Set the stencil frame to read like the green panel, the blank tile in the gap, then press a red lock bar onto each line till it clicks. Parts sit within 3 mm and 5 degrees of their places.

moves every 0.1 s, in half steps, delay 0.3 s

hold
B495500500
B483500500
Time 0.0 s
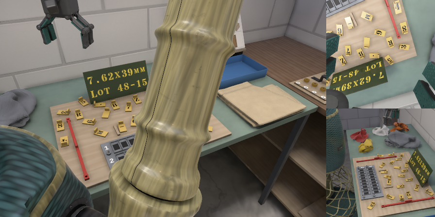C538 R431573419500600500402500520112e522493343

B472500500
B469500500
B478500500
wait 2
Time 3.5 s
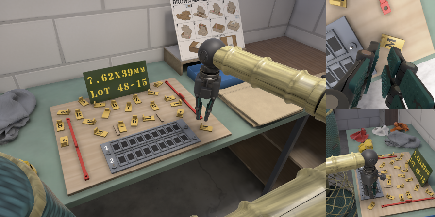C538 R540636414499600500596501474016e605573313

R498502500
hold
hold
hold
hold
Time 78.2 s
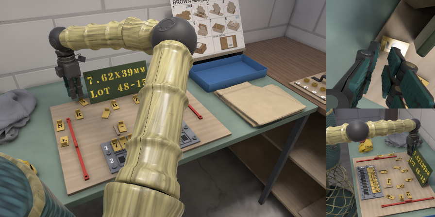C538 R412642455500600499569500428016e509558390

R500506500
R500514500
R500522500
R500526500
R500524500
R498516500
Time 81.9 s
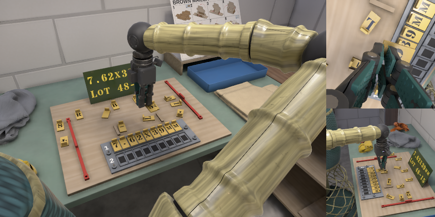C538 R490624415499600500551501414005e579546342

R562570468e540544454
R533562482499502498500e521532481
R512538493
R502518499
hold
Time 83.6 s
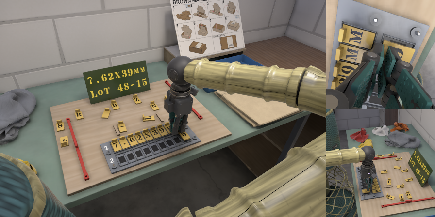C538 R517644404500600500545500411005e599561320

R498506500
R498504500
hold
hold
hold
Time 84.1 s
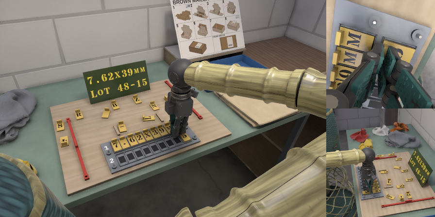C538 R517646404500600500545500411005e599562320

R500500502500500500510
hold
R498500500
hold
R500496500
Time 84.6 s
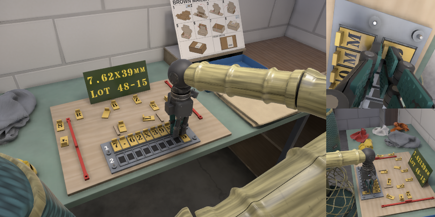C538 R517646404500600500545500411016e599562321

R500488500
R499472506
R499456514e496488501
R499454537500504500500e488486516
R500468572500508500500e475484541
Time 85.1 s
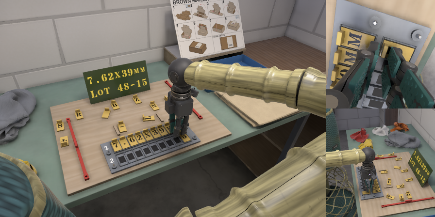C538 R517645404500600500545500411016e599561320

R501484601500510500500e461486566
R502496624500512500500e451492580
R502500630500512498500e445498587
R502500630502512499500e441502586
R500502614502510499500e449506572
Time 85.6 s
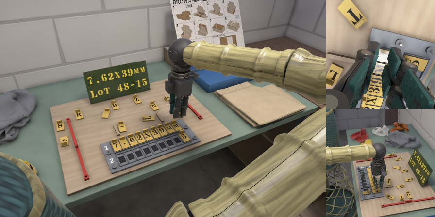C538 R517636422500600499539499408016e593557329

R501508585502508499500
R500508556
R500508525502502500500
R500504506
hold
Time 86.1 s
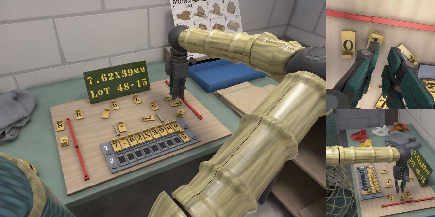C538 R518637452500600499530499405016e579558350

hold
hold
hold
R500500500
hold
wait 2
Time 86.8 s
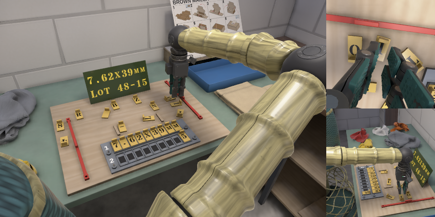C538 R518638454500600500530500405016e577559352

R498500500500500498511
hold
hold
hold
R500500500
R498504500
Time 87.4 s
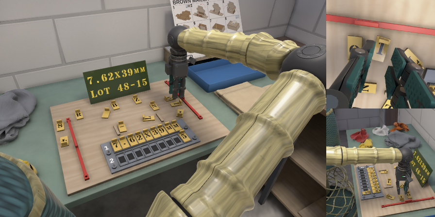C538 R518638454500600500530500405027e577559352

R498516500
R498528500
R498536501e505520505
R498540500
R500534500
R500518500
R498506500
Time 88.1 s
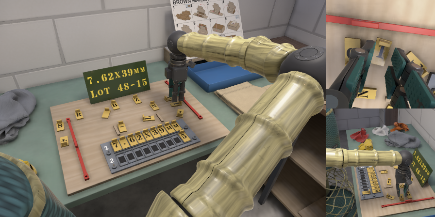C538 R517644454501600500530500405027e577561353

hold
hold
hold
R500500500500500500473
hold
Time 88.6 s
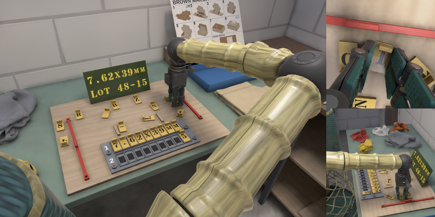C538 R518649454500600500530500405027e577563354

hold
hold
R498496500
R498494500
R496492499
R491490496
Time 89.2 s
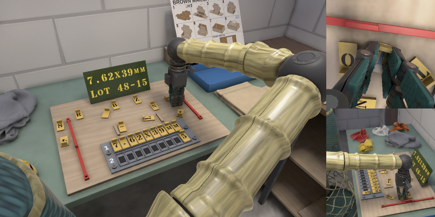C538 R518649454500600500530500405017e577563354

R485492492
R484500492
R487508495
R492508498
R498504500
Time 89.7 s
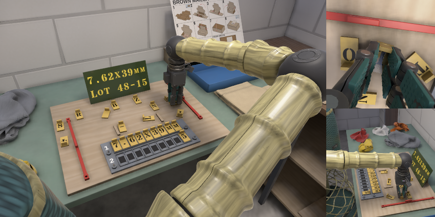C538 R516647453500600500530500405017e577562354

hold
hold
R498500500500500500510
hold
hold
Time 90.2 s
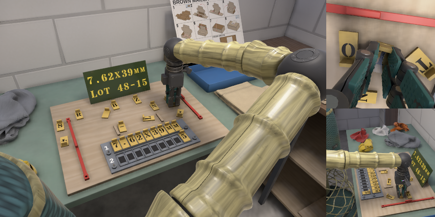C538 R514648452500600500530500405017e577562354

hold
hold
R500494500
R500486500500502500500
R500474500500506500500e501494494
R500466500500514500500e502490492
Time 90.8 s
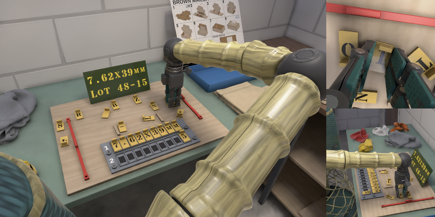C538 R514648452500600500530500405027e577562354

R501472504502534500500e497484495
R502484507500554500500e492482498
R504494507500572500500e489484501
R506498510500584500500
R506498510500588500500e487480503
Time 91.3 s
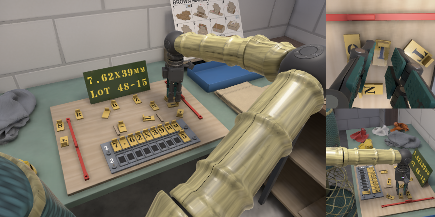C538 R515642453500600500510500401027e577559353

R506498510500590498500e487480503
R506500510500590498500e487480503
R506500510502586500500e485478502
R504498507502572500500e487482501
R505498505500558500500
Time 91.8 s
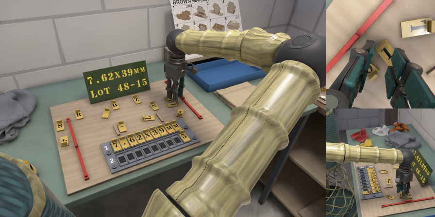C538 R516642456500600500435500424027e573554354

R503498505500536500500
R500500502500518500500
hold
hold
hold
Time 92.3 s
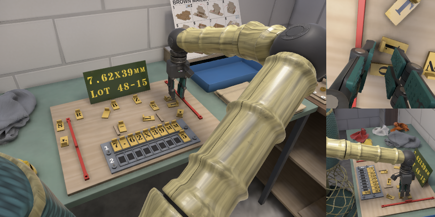C538 R518641457500600500405500469027e570550355

hold
hold
R500498500500500500488
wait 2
R498500500
R498502500
R500504500
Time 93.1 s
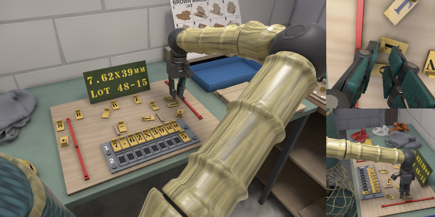C538 R518641457500600500405500470015e569549355

R502510500
R501518502
R500524502e502514507
R500526500e504516507
R500520500e503512505
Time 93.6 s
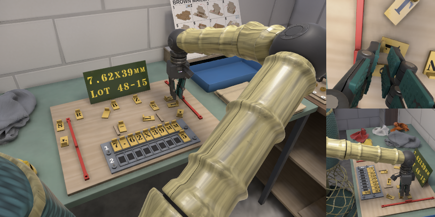C538 R518643457500600500405500470015e569550355

R498512500
hold
hold
R500500500
hold
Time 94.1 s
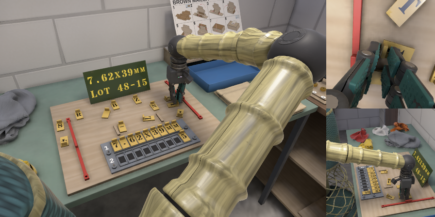C538 R518648458500600500405500470015e570553356

hold
R498498500500500498485
hold
R500500500500500500500
hold
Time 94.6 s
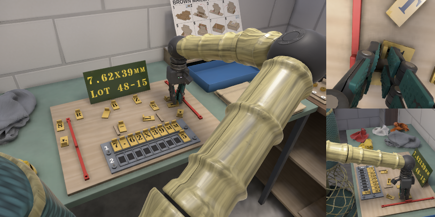C538 R518649458500600500405500470015e570553356

R500496500
R500488500
R498472493500496500500
R496456483500486500500
R491458461500468500500e522486468
